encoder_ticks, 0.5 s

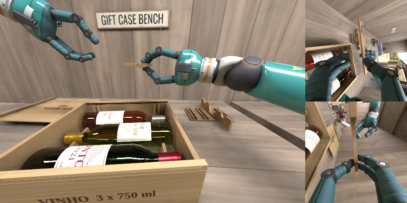R joints 48 37 -37 100 -63 21 122, 524 47 251, 34 94 8, 0 -9 100, 2, tips 0 -10 145, 12 9 147, -12 9 146. L joints 103 90 -98 100 -15 41 -94, 517 213 298, 33 -81 -49, -15 -55 82, 29, tips 0 24 146, 12 -23 146, -12 -22 146. Torso joints 481. Base. Head 5 21. Camera 201 7 255, 93 7 -35, 8 -100 0
2596,2470,1624,3181,1331,2288,3437,2,0,-10,145,12,9,147,-12,9,146,3218,3070,933,3188,1875,2514,977,29,0,24,146,12,-23,146,-12,-22,146,481,0,0,2048,2099,2281

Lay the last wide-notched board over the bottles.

2523,2273,1684,3159,1369,2266,3297,0,0,6,137,12,-5,140,-12,-4,141,3126,3040,996,3175,2048,2482,952,30,0,24,145,12,-23,147,-12,-23,146,481,0,0,2048,2101,2281
